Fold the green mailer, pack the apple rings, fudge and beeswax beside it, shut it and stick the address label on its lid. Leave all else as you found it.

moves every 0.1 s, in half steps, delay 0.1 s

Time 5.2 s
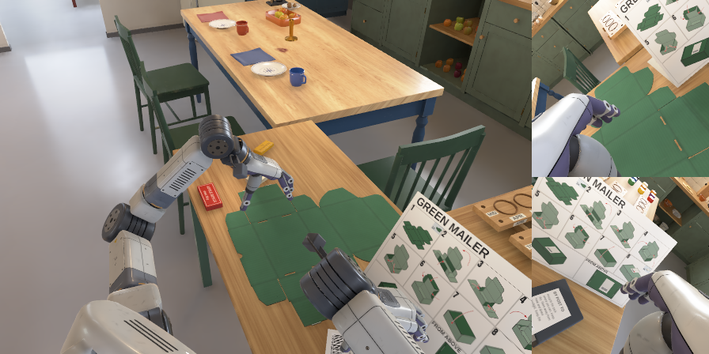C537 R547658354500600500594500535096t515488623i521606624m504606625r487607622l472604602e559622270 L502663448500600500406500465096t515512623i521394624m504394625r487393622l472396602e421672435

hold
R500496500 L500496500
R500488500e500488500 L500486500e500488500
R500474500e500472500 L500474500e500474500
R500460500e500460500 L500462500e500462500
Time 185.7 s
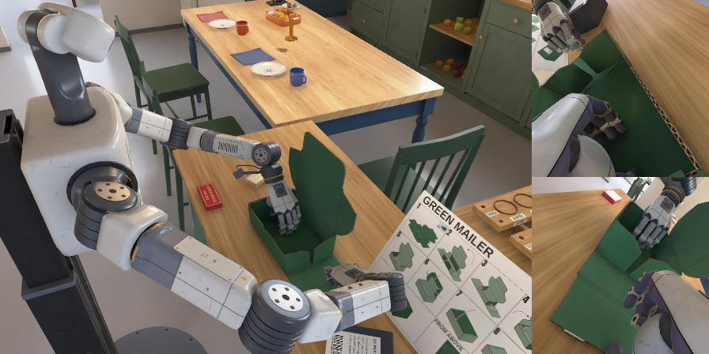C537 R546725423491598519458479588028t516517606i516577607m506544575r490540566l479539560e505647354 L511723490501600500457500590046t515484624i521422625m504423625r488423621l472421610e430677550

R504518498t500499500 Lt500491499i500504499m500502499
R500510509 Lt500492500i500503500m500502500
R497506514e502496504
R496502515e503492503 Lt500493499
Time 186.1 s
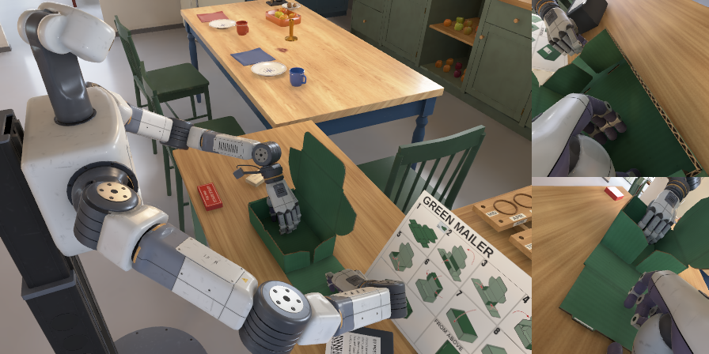C537 R546727423491598519458479588028t516517606i516577607m506544575r490540566l479539560e505648355 L511723490500600500457500590045t515484624i521422625m504425625r488423621l472421610e431677550

R500496509 Lt500494499
R499484507 Lt500495500i500503500m500499500
R498460510 Lt500497500i500502500
R494440516497500499500 Lt500498500i500501500
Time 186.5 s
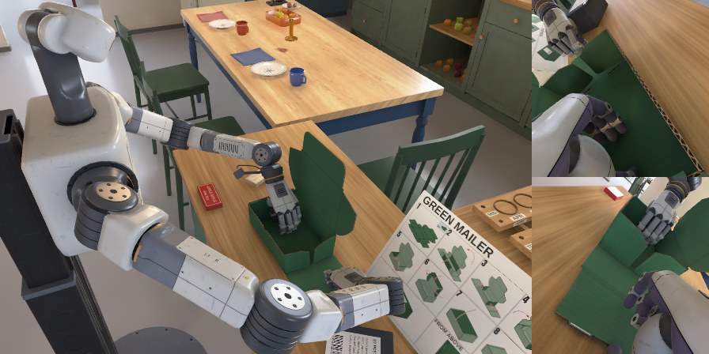C537 R546725424491598519458479588030t516516607i516577607m506544575r490540566l479539560e505645354 L511723490500600500457500590043t515482624i521424625m504425625r488423621l472421610e431677550

R490426526487500495500 Lt500499500
R487424534476500489500t500502499e509436490
R482426545468500486500e515426504
R479432551465500485500e519428518
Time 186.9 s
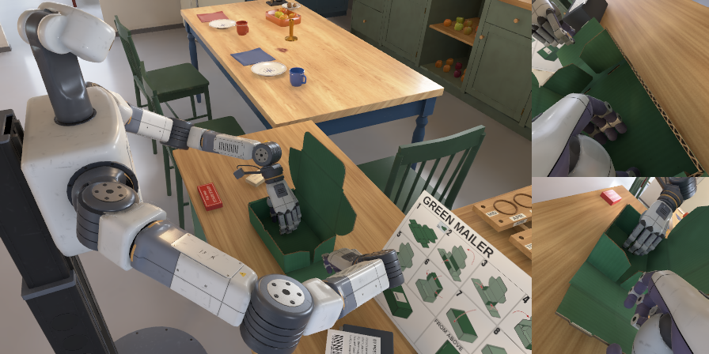C537 R543711429497600507457492590029t516517607i516577607m506544575r490540566l479539560e507633352 L511723490500600500457500590043t515482624i521423625m504424625r488423621l472421610e431677550

R475442557464500483500e525432537
R474454560465500485500 Lt499500500
R474462561468500486500
R479476551473500488500
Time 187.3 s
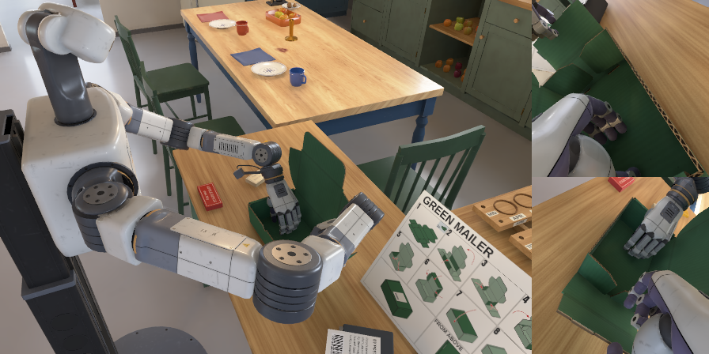C537 R539699438508598483457519588028t516517606i516577607m506544575r490540566l479539560e512621361 L511723490501600500457500590044t515482624i521423625m504425625r488423621l472421610e431677550

R489488529
R504504498501500502500t499500500
R524522459520500511500 Li500501500
R537538429536500517500
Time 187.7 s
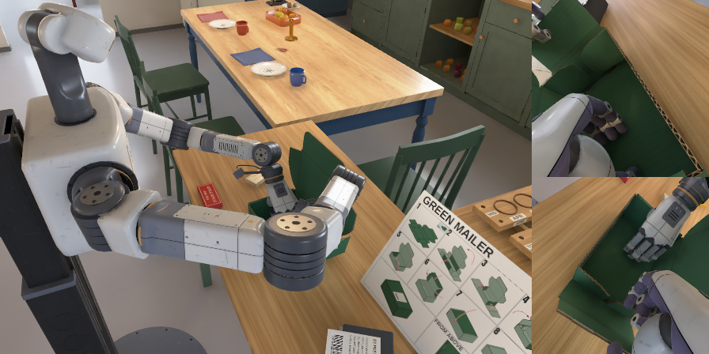C537 R537697442511597477458526587028t516517606i516577607m506544575r490540566l479539560e512621361 L511723490501600500457501590044t515482624i521423625m504424625r488423621l472421610e431677550

R544552415544502520500e466564427
R544564420545502522500 Lt500499500
R537582434542500521500
R526594454536500517500t501500500
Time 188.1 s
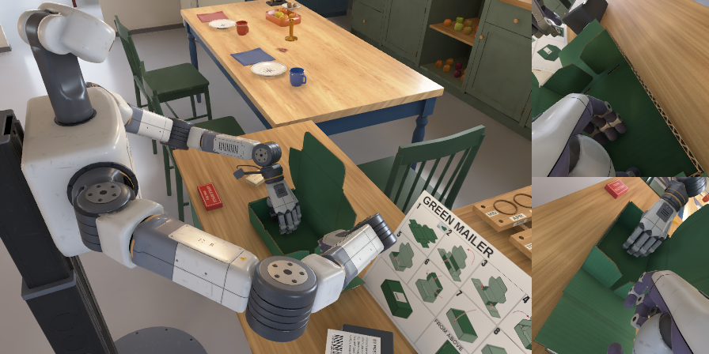C537 R544708427497600506457493590028t515517606i516577607m506544575r490540566l479539560e506636350 L511723490501600500457500590044t515482624i521423625m504424625r488423621l472421610e431677550

R511588486521500508500
R498564512e503536523 Lt500498500
R488532532e508510518 Li500502500
R486498537
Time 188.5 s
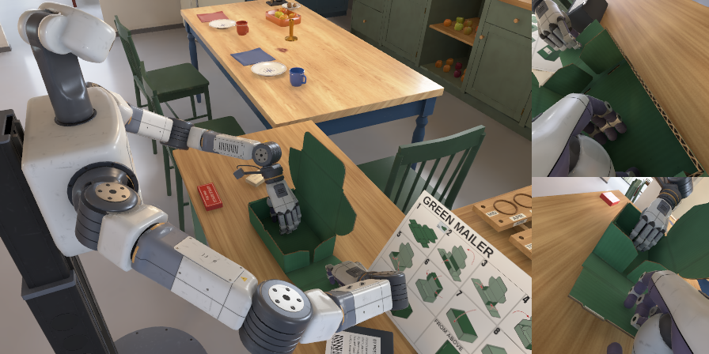C537 R545723425491598519458479588028t516517607i516577607m506544575r490540566l479539560e505645354 L511723490501600500457500590044t515482624i521423625m504424625r488423621l472421610e430677550

R487456534
R487428530500500500500
R479416533501500502500 Lt500497500
R471418543502500504500e501460487
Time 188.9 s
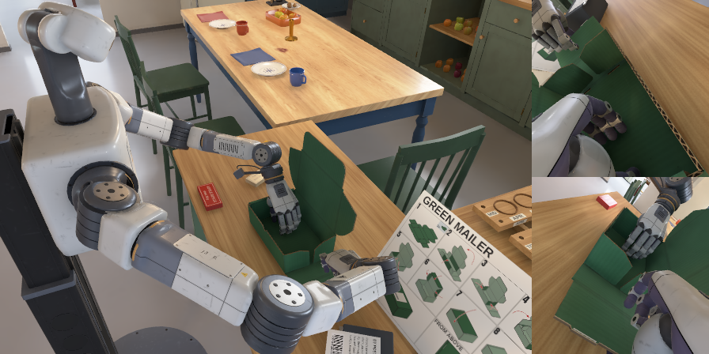C537 R542713432492598519458479588028t516517607i516577607m506544575r490540566l479539560e505639351 L511723490501600500457500590044t515482624i521423625m504424625r488423621l472421610e431677550

R464424553503500503500e504462494
R460432563
R456446569503500503500
R454458579
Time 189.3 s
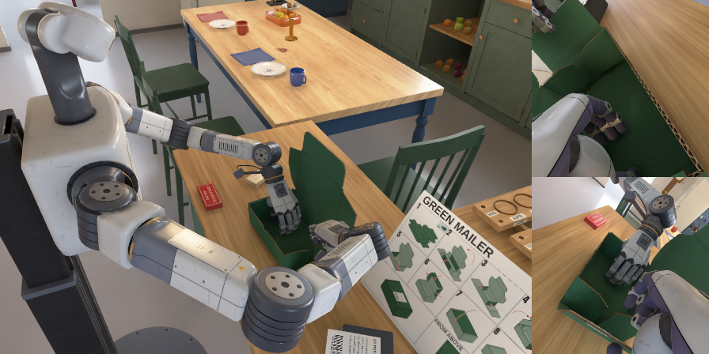C537 R534698443490597521458477588028t516517607i516577607m506544575r490540566l479539560e506633351 L511723490501600500457500590044t515482624i521423625m504424625r488423621l472421610e431677550

R455474587e520488537
R460488587t499500500e524488546
R465502579e521498548
R472514565e516508541
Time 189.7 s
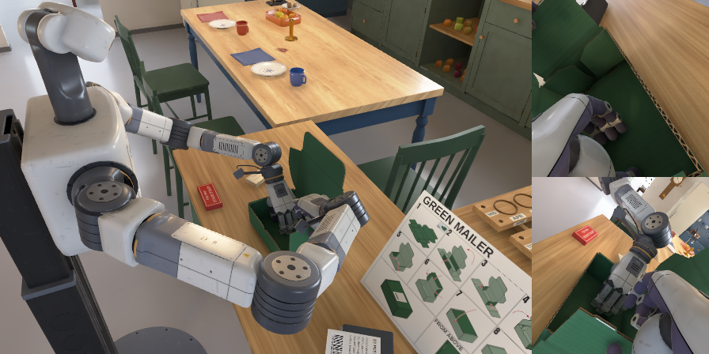C537 R524693460490597521458476588028t516517607i516577607m506544575r490540566l479539560e511631360 L511723490501600500457500590044t515482624i521423625m504424625r488423621l472421610e431677550

R480522550e513506534
R485526535
R494514520
Rt501500500
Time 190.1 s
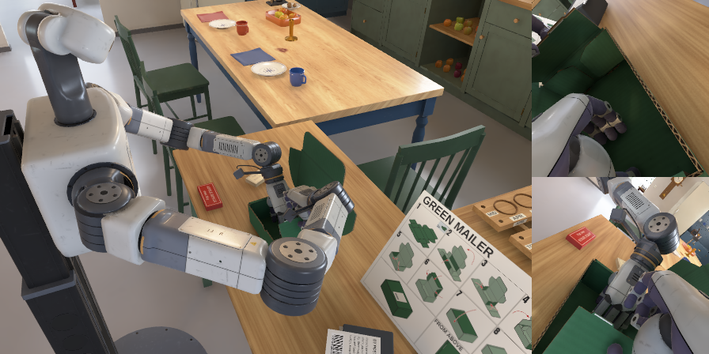C537 R520696469490597522458476588029t515516607i516577607m506544575r490540566l479539560e513632365 L511723490501600500457500590044t515482624i521423625m504424625r488423621l472421610e431677550

hold
Rt501501500
R503502501
R511482484
R520454465
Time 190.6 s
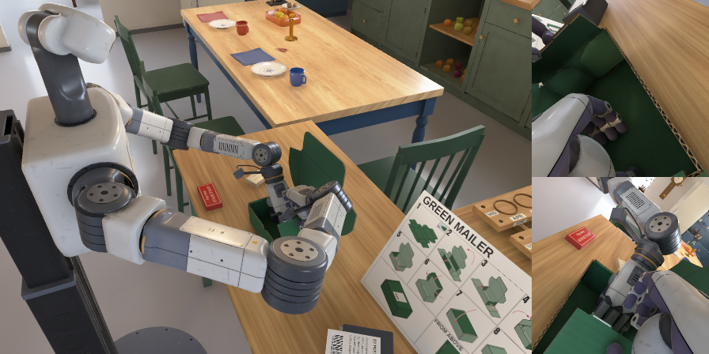C537 R520696469490597522458476588028t516517607i516577607m506544575r490540566l479539560e513632364 L511723490501600500457500590044t515482624i521423625m504424625r488423621l472421610e431677550

R535438439
R542442421497500499500e478468444
R551458406e472476440
R554476398495500498500e471484443
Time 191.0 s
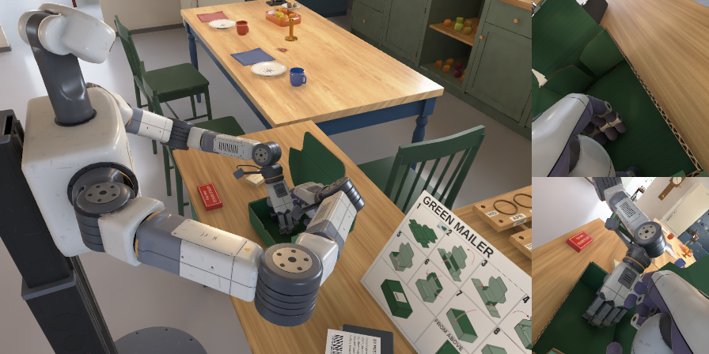C537 R526684455491597521458477588028t516517607i516577607m506544575r490540566l479539560e508626353 L511723490501600500457500590044t515482624i521423625m504424625r488423621l472421610e430676550

R556492393493500499500e471492449
R555494395493498499500e476496460
R551492408495498498500e479492468
R541496423495500498500e486494478
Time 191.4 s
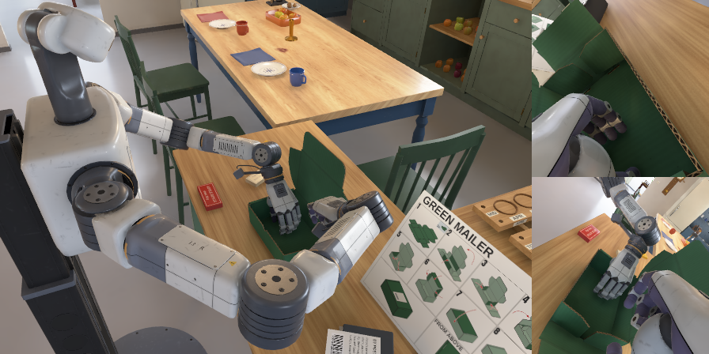C537 R537681433492598518457480588028t516517607i516577607m506544575r490540566l479539560e503625344 L511723490501600500457500590044t515482624i522423625m504424625r488423621l472421610e430677550

R527498451
R514500481
hold
hold
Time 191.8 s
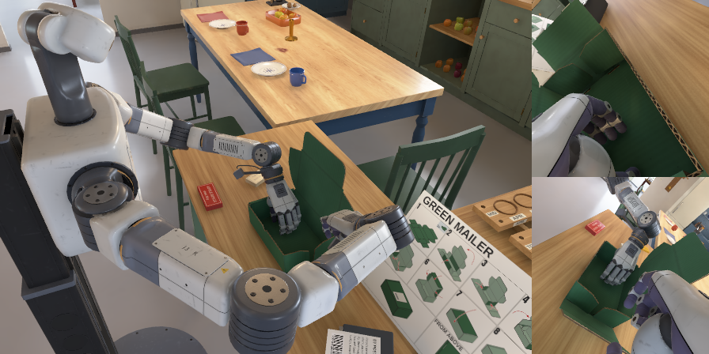C537 R541680425493598516457482589028t516517607i516577607m506544575r490540566l479539560e501625342 L511723490501600500457500590044t515482624i521423625m504424625r488423621l472421610e431677550

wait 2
Rt500498502i500502504m500500502
Rt501493511i500510513m499502517r500498508l500500502
Rt502483516i502521516m498521539r499507535l502497519
Rt497475513i503521512m498544545r495539554l498517543
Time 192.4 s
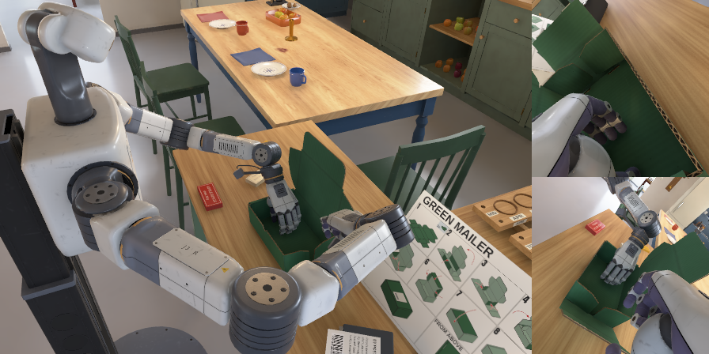C537 R541680425493598516457483589036t517513614i516584617m505544586r490539571l479539561e501625342 L511723490501600500457500590044t515482623i521423625m504424625r488423621l472421610e431677550

Rt500479506i505516504m499554532r498558545l493553543
Rt498488500m500542511r499552520l490563523
Rt500495499i502503499m500523501r501528502l495542502
Rr500515498l500517494
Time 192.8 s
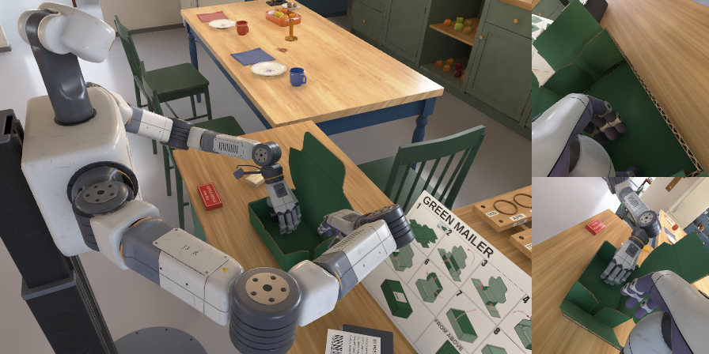C537 R541680425493598516457483589096t516489623i521604625m504600626r487595624l471592608e501625342 L511723490501600500457500590044t515482623i521423625m504424625r488423621l472421610e431677550

Rt499499500r500509498l501508496
Rt499509502i500497501m500495500r500498499l501499501
Rt500512502i500489501m500488500r500489499l500495503
Rt500514501i500490500m500488500r500488500l500493504
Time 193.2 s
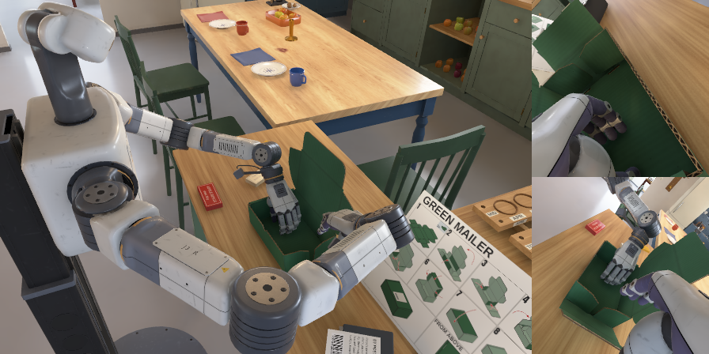C537 R541680425493598516457483589096t515491624i521601626m504603625r488602622l472600605e501625342 L511723490501600500457500590044t515482623i521423625m504424625r488423621l472421610e431677550

Ri500491499m500488500r500488500l500491504
Ri501492499m500488500r500488500l501490503
Ri501489500m500488500r500488500l501490502
Rt500502498i500494500m500495500r500495500
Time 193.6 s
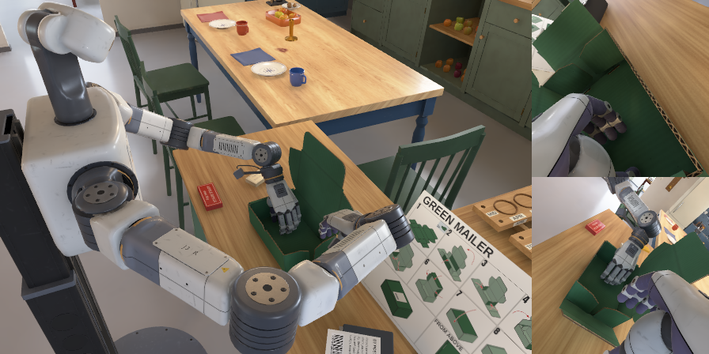C537 R541680425493598516457483589068t515504626i521587625m504586625r488585622l473588609e501625342 L511723490501600500457500590044t515482623i521423625m504424625r488423621l472421610e431677550

Rt500509499i500495500m500495500r500496500l500496500
Rt500502500i500499500m500499500
Rt500514500i500490499m500494499
Rt500502500i500499500m500499500
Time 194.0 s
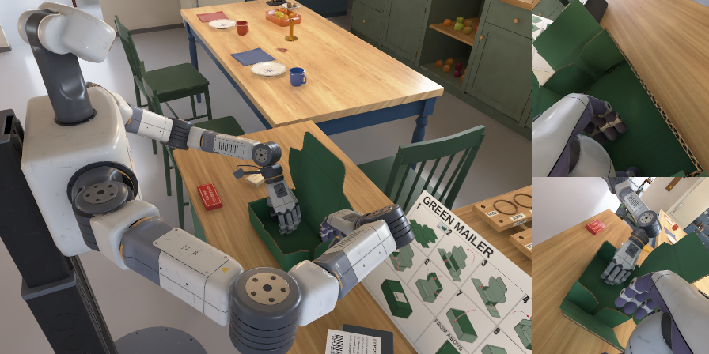C537 R541680425493598516457483589057t515509624i521581625m504581625r488580622l473582610e501625342 L511723490501600500457500590044t515482623i521423625m504424625r488423621l472421610e431677550

Rt501516498i500493499m500495499
Rt500499500i500503500m500501500
hold
hold
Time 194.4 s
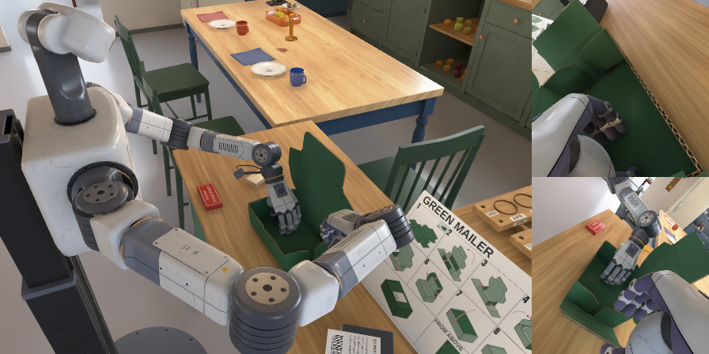C537 R541680425493598516457483589044t516518624i521577625m504578625r488580622l473582610e501625342 L511723490501600500457500590044t515482623i521423625m504424625r488423621l472421610e431677550

Rt500498500
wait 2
R504502500
R508510492
R512518482498500501500
